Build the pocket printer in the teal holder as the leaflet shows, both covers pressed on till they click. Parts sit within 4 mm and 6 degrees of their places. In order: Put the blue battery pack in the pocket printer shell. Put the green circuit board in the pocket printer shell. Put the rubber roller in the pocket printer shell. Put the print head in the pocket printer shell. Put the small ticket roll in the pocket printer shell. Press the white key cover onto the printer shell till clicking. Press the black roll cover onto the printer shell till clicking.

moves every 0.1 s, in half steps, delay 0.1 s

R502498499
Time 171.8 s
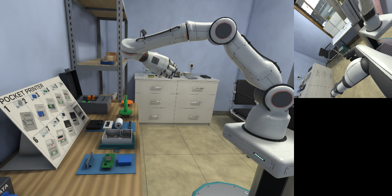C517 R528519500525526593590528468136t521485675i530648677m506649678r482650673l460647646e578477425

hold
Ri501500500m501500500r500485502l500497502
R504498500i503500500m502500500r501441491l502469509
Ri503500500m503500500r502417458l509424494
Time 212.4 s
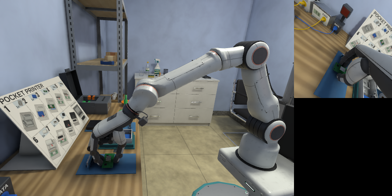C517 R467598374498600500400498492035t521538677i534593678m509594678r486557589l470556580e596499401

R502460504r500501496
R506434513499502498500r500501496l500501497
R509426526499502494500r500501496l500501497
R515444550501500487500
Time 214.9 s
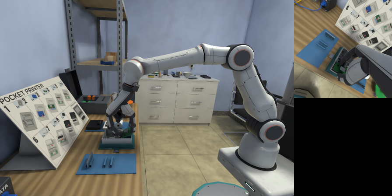C517 R480590411533594502406533494035t521538677i533594678m509594678r486561579l469560572e591502412

R500504500
R502504499
hold
hold
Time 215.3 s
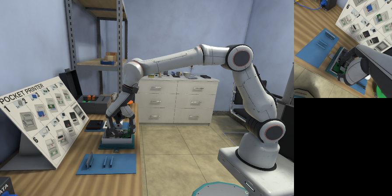C517 R480591411533594502406533494035t521538677i533594678m509594678r486561579l469560572e591502412

Rt502510498
Rt501505499i500497499m500498499
R501496502t499500500i500501500m500501500
Rt500499500
R503494501t500498500i500502500m500502500
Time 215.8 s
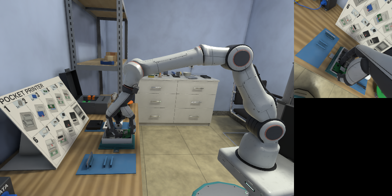C517 R479591411533594502406533494037t521537677i534595678m509595678r486561579l469560572e591502412

R502492499t500498500i500502500m500502500
R502490499t500497500i500503500m500503500
R502486499i500503500m500503500r500498503l501498503
R503480501r500499505l500498504
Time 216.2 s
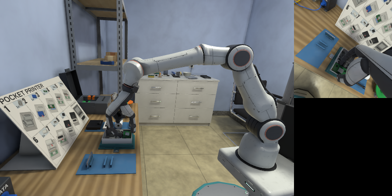C517 R479590411533594502406533495042t521534677i534597678m509598678r486561580l469560572e591502412

R501472502t501499500r500496506l501497508
R501470502i500501500r500498508l500499505
R502478499r500500506l500500504
Rr500501505l501500502
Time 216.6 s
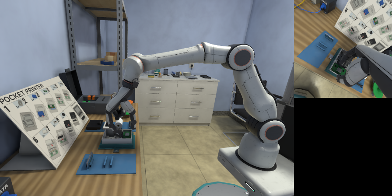C517 R479584411533594502406533495045t521533677i534599678m509599678r486557588l469557580e592501412

Rr500500503l501500502
Rl501500502
R502498504t500504500i500498500m500497500r500499502l501499503
R504498520499500507500t500509500i500492500m500492500
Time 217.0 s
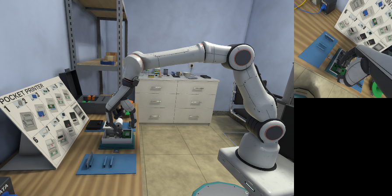C517 R480584411533594502406533494045t521533677i534600678m509599678r486558592l469557583e592501412

R508498538498500516500t500513500i500488500m500488500
R512496562498500525500t500507500i500492500m500493500
R515496579498498531500t500504499i500499499m500498499r500500499l500500499
R516496587497498534500t500501500i500498500m500498500r499500500l500500501
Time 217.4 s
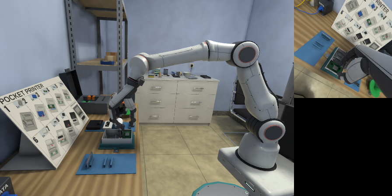C517 R480584421520598501402520494023t522545677i534589678m509589678r486557594l470556584e602496415

R516498587498500536500t500502499m500498500l500500501
R514500583497500534500t500506498i499496499m500496499r500501498l500500498
R515500579497498532500t500501500i500498500m500498500r501500500l501500500
R513506569499500527500t499500500m500499500
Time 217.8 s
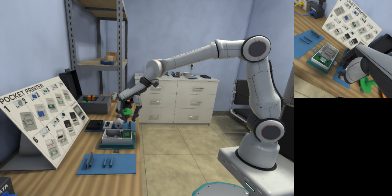C517 R482584439495600499400495492016t522549675i533586677m509586677r486557592l469556583e613492418

R511514554499500522500t500503500i500498500m500498500r500500498l501500499
R507522532499500513500t500498500i500501500m500501500r499500501l500500501
R504526514t500502500i500498500m500498500r499500500l500500499
R500518500501500502500t500498501i500500501m500501501r500500502l500500501
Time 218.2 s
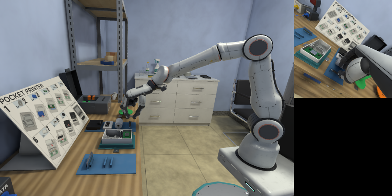C517 R483587449482598498402481492016t521548676i534586678m509585677r486557593l470555584e614492420

Rt500501500i500499500m500499500r500501500
Rt500499501i500501500m500501500r500500501
hold
R502500499
